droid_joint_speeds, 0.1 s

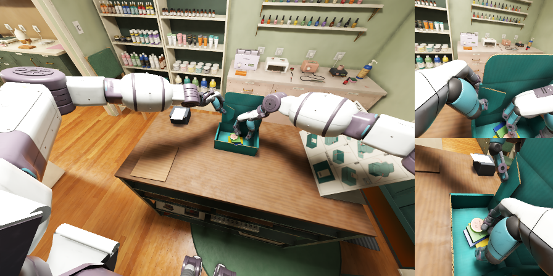R joints 86 36 -95 88 93 -52 -4, 681 -43 79, -24 -4 -97, 54 82 -17, 45, tips 21 26 154, 30 91 154, 6 91 155. L joints 93 50 -103 103 45 -26 96, 747 83 175, 8 -62 -78, -100 -4 -7, 0, tips 21 -51 149, 30 -70 153, 6 -71 152. Torso joints 562. Base. Head 14 49. Camera 109 20 660, 64 16 -75, 25 -97 0

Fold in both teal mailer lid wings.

[0.00, 0.00, 0.00, 0.00, 0.00, 0.00, 0.00, 0.56, 0.000, 0.000, 0.000, 0.000, 0.000, 0.000, 0.000, 0.000, 0.000, 0.00, 0.00, 0.00, 0.00, 0.00, 0.00, 0.00, 1.00, -0.010, 0.100, 0.030, 0.001, -0.080, 0.030, 0.000, -0.040, 0.010, 0.000, 0.000, 0.000, 0.00, 0.00, 0.00]
